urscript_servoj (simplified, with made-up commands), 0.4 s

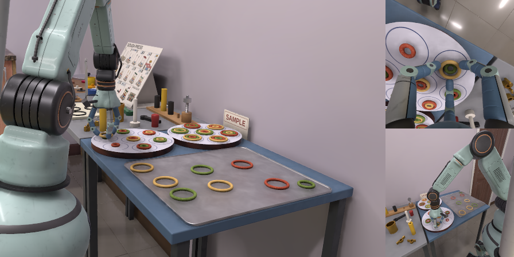R joints -47 23 112 -10 39 -24, 293 332 43, -1 0 -100, 21 98 0, 43, tips 0 -29 146, 26 15 146, -26 15 146. Torso joints 255. Base. Camera -294 -832 419, 62 74 -26, 78 -63 5
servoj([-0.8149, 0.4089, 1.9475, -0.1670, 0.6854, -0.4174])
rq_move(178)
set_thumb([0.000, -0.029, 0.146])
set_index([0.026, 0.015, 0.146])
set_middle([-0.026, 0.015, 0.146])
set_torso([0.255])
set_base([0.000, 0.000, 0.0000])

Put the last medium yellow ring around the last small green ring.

servoj([-0.8132, 0.4250, 1.9517, -0.1714, 0.6651, -0.4139])
rq_move(204)
set_thumb([0.000, -0.026, 0.146])
set_index([0.023, 0.012, 0.145])
set_middle([-0.023, 0.013, 0.145])
set_base([0.000, 0.000, 0.0001])
